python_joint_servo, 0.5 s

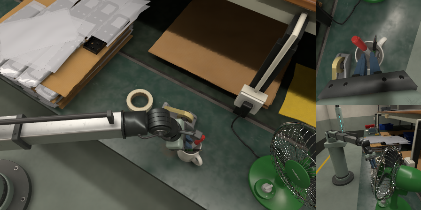R joints -37 92 235 253 0 -62 -168, 931 652 96, 40 29 -87, 44 -89 -10, 14. Camera 984 319 909, -24 44 -87, 85 53 3
arm.servo_j([-0.638, 1.607, 0.235, 0.253, -0.004, -1.084, -2.929])
arm.gripper.move(0.014)

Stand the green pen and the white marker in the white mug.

arm.servo_j([-0.638, 1.700, 0.234, 0.252, -0.004, -1.177, -2.930])
